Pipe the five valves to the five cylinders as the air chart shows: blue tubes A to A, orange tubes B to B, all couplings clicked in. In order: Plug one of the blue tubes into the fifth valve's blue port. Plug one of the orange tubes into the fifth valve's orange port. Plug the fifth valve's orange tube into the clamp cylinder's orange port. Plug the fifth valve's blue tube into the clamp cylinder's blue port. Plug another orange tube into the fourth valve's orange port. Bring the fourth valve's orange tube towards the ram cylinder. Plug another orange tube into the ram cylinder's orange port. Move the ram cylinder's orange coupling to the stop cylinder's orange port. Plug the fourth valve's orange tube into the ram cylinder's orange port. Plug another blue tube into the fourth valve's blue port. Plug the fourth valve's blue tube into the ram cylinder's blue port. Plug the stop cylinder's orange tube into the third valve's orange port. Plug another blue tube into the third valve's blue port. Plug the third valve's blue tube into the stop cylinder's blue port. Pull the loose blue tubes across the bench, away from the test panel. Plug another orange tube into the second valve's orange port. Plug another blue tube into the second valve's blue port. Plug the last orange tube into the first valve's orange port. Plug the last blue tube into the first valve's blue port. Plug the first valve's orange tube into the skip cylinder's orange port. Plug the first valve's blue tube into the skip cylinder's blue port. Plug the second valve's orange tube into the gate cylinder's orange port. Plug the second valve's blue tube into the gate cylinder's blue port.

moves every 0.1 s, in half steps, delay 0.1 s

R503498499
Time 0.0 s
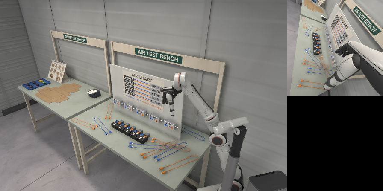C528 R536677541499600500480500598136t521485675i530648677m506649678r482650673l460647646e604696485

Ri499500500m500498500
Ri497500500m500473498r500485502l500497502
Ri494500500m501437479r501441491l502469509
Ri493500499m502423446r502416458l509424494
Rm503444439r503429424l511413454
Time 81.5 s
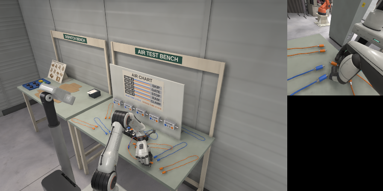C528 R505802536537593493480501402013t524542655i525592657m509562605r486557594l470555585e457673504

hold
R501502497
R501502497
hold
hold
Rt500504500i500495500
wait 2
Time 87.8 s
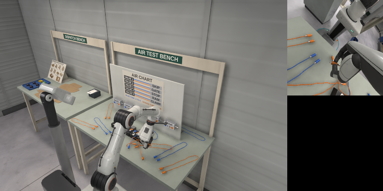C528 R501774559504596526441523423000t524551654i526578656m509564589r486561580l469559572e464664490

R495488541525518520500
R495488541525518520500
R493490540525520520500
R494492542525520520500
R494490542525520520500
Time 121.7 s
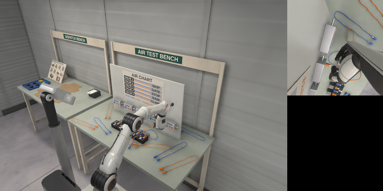C528 R523759618462550578531586460013t525542655i525592657m509561605r486557593l470555585e474675497

R491470479
R481460463
R466460448
R455460438
R451464434
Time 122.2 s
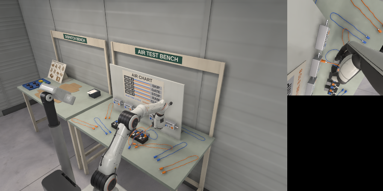C528 R518750609462549579531587461013t525542655i525592657m509561605r486557593l470555585e469667490

R448468434
R445472433
R444474431
R445474433
R451478439
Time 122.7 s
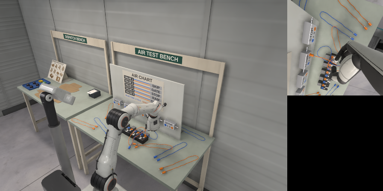C528 R505744594463549579531587461013t525542655i525592657m509561605r486557593l470555585e457652474

R459484451
R472490468
R486492483
hold
hold
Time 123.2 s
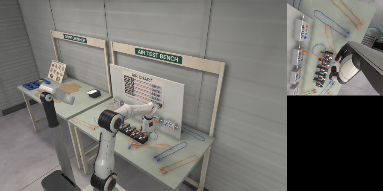C528 R495740583462549578531586460013t525542655i525592657m509561605r486557593l470555585e449647463

hold
hold
R498498497 B501500500
B507504500
B518510500
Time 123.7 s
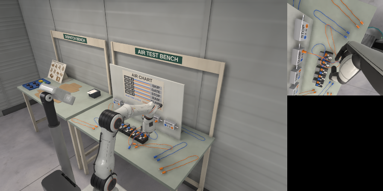C528 R495740583462550578531586460013t525542655i525592657m509561605r486557593l470555585e449647463

B531517500
B542522500
B549526499
B551527499
B551527499
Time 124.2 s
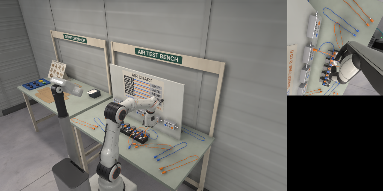C528 R501740605462549578531586460013t525542655i525592657m509561605r486557593l470555585e453647482

B546525500
B538521500
B527514500
B514507500
hold
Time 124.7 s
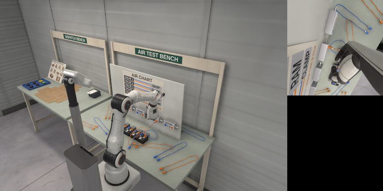C528 R506740628462550578531586460013t525542655i525592657m509561605r486557593l470555585e459647507

hold
hold
hold
hold
R501498497
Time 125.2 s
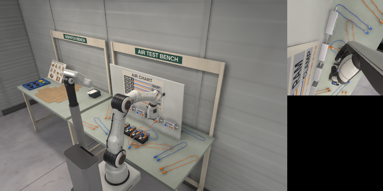C528 R506740628462550578531586460013t525542655i525592657m509561605r486557593l470555585e459647509

hold
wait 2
R497500495497506502500
R493502493493512504500
R489504490492518505500
R485506488488524508500
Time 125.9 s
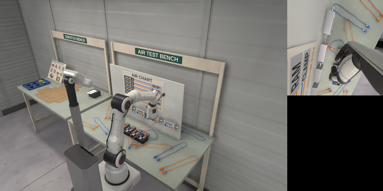C528 R505741627466551579526586456013t525542655i525592657m509561605r486557593l470555585e459647508

R481506486487528509500
R481506486485530510500
R483506485485530510500
R483506485485530510500
R480506484485530510500
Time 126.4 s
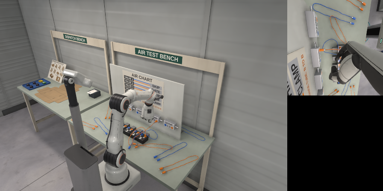C528 R502743624481558579507581442013t525542655i525592657m509561605r486557593l470555585e457647508

R480504484483530511500
R480504484483530511500
R481504486485530510500
R481504486485530510500
R480504484485528510500
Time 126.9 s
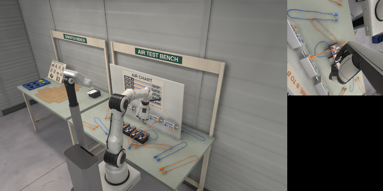C528 R497745620500570572478570432013t525542655i525592657m509561605r486557593l470555585e455647509

R480504484485528510500
R482504483483530511500
R480504484484532513500
R480504484486530511500
R480504484485530510500
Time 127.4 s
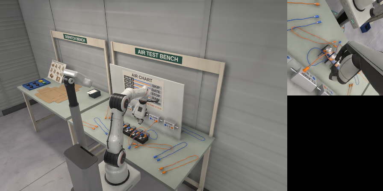C528 R493747616511579560454558433013t525542655i525592657m509561605r486557593l470555585e456647512

R482504483485530510500
R480504484485530510500
R482504483485530510500
R482504483486530511500
R481506481486530511500
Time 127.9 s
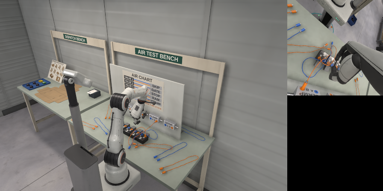C528 R487749610519589542429542444013t525542655i525592657m509561605r486557593l470555585e456648515

R482506483485530510500
R480508484483530511500
R480508484484530513500
R482508483486530511500
R483510480485530510500
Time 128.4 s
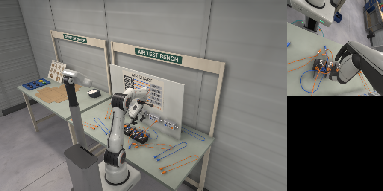C528 R483751606520595525413529460013t525542655i525592657m509561605r486557593l470555585e458650518

R483512480485530510500
R482512483485530510500
R482512483486530511500
R484516482486530511500
R484520482485530510500
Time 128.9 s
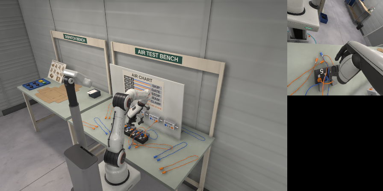C528 R477756600514599504402515486013t525542655i525592657m509561605r486557593l470555585e459651520

R485522484485530510500
R485522484487530509500
R485524484487530509500
R485526484485530510500
R485530484486530511500
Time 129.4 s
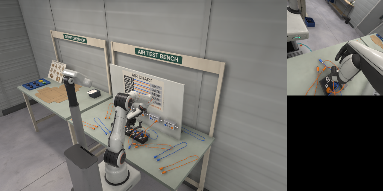C528 R472762595504599487401506514013t525542655i525592657m509561605r486557593l470555585e461652521

R486532483488530510500
R486538483487530509500
R487542484487528509500
R487548487488528508500
R489554486488528508500
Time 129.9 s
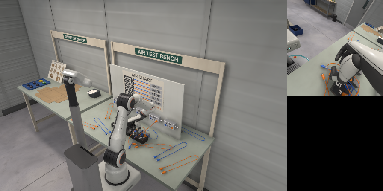C528 R468772592491596475407501538013t525542655i525592657m509561605r486557593l470555585e465654524

R491558487490522507500
R493554490494516506500
R493546493498510504500
R497536495498506501500
R499522498
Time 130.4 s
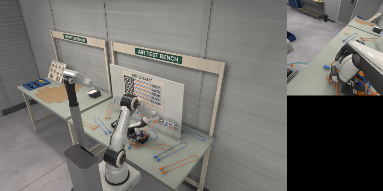C528 R465787589479593469416500555013t525542655i525592657m509561605r486557593l470555585e470658530

R501510497
R501502497
hold
hold
R492502484502498499500
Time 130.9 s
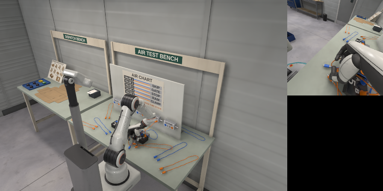C528 R465790589479593469417500555013t525542655i525592657m509561605r486557593l470555585e471660532

R484508472502496499500
R482520469500494500500
R484530472
R489542479
R494544487
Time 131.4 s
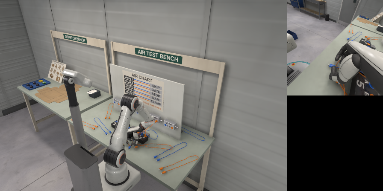C528 R461795583481593469415500553013t525542655i525592657m509561605r486557593l470555585e470659531

R498538494
R501524497502498499500
R499512498
R499506498
hold
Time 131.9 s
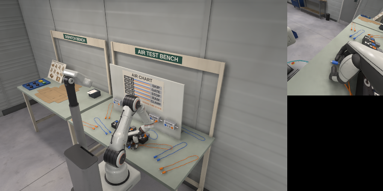C528 R461803582481593469415500552013t525542655i525591656m509561605r486557593l470555585e473663536

Rt499500500
hold
hold
Rl501501500
hold
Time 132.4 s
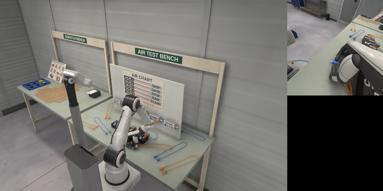C528 R461803582481593469415500552013t525542654i525591656m509561605r486557593l470555585e473663536

hold
hold
Ri499500501
hold
Rt499500501l500499500
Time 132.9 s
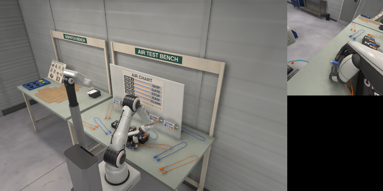C528 R461803582481593469415500552013t525542654i525591656m509561605r486557594l470556584e473663536

Ri499501501
hold
Rt499504500i500496500
Rt500504500i501495500
Rt500504500
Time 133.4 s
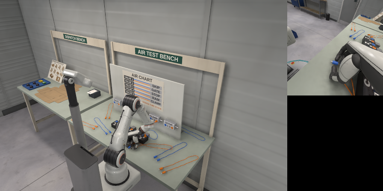C528 R461803582481593469415500552010t524544655i525590657m509561605r486557593l470555585e473663535

Rt500503500i500495500
Ri500495500
Rt500502500i500495500
Rt500503500i501495500
Rt500503500i501495500
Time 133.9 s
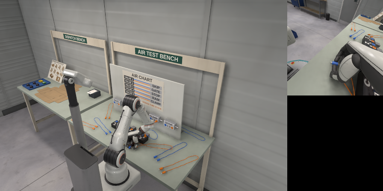C528 R461803582481593469415500552002t525548654i525583656m509561605r486557593l470555585e473663536

Rt500499500i500499500
Rt500504498i500495497m500500498r500501498l500501498
Rt500509496i501491495m500499495r500500496l501500496
Rt501512496i502489495r500500496l501501496
Rt500508497i501493497m500500495r500500496l501501496
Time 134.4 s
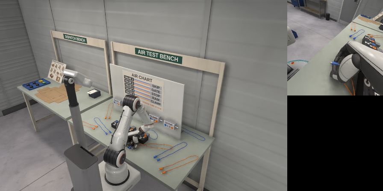C528 R461803582481593469415500552000t525549654i526580656m509561602r486557591l470556582e473663536

Rt501508497i502492497m500500495r500500496l501501496
Rt501510497i502491496r500501496
Rt500507498i501493497m500500496r500501496l500501497
Rt500505499i500495498m500500496r500501496l500501497
Rt501507498i501493497m500500496r499501496l500501497
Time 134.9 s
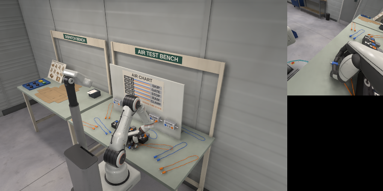C528 R461803582481593469415500552000t525550654i526580656m509561595r486557585l470557576e473663536

Rt501508497i502492496m500501496r499501497l500501497
Rt501509496i502491495m500501497r499501497
Rt501510496i502490495m500502498r500502498l500501498
Rt501512495i502489494m500502498
Rr500502499
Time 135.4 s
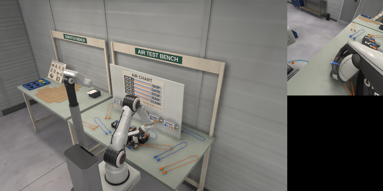C528 R461803582481593469414500552000t525550654i527580656m509563590r486559580l469559573e473663536

Rr499502499
hold
R501498497t502515493i502485492r499501500
R501492497t502521490i503480489
R501484497t502518492i502483491
R499476498t501514494i501487493m500501499r500501498l500501499
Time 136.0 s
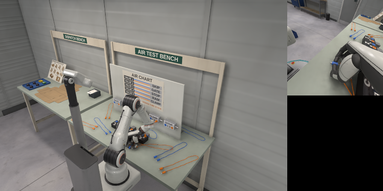C528 R461803582481593469414500552000t525550654i527579656m509564589r485561580l469559572e472663535

R499470498t501510496i502490495
R500462500m500500499r500501499
R502458499l501499500
R501462497t501512495m500499500l501499501
R500474496t502514494i503487493m500500501r500500501
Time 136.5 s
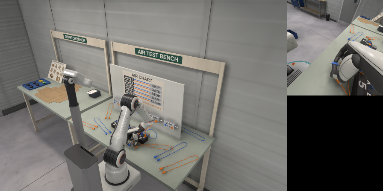C528 R461794582482593469415500552000t524550655i526579657m509564588r486562578l468560571e470659530

R501484497
Rt501511496i501490495
hold
R499498498
R499498498
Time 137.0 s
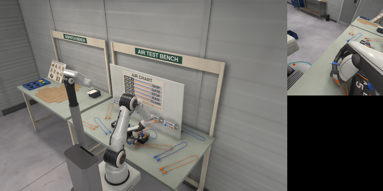C528 R461791582481593469415500552000t524550655i526579657m509564589r486561579l469559572e469657528

hold
hold
hold
R505482497504502500500
R513466494508504497500
